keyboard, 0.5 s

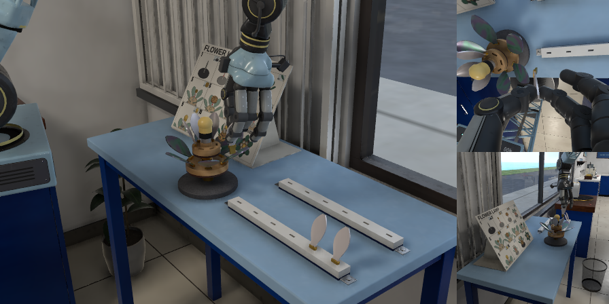R 0 415 1124, -25 96 13, 42 22 -88, 0, tips 0 -4 173, 30 51 178, 0 17 176, -30 51 178. Base. Camera 640, -1 40 92, 100 3 0

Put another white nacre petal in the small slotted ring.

> a68 r6 w67 e40
